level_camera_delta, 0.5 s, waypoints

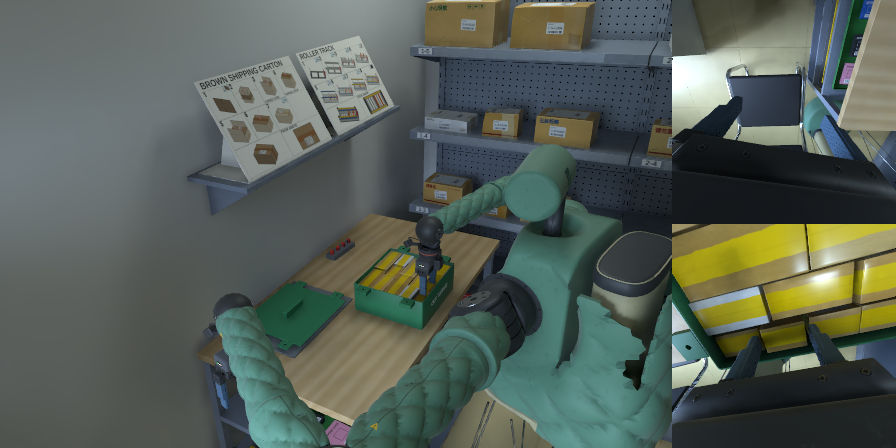R 254 998 1527, 0 100 1, 53 -1 85, 66. L -254 881 955, 0 100 0, 69 0 72, 110. Base. Camera 1103, -2 44 90, 100 5 0

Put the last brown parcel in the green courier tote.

R493459500499503501500 L500500500500500500500 B500500500
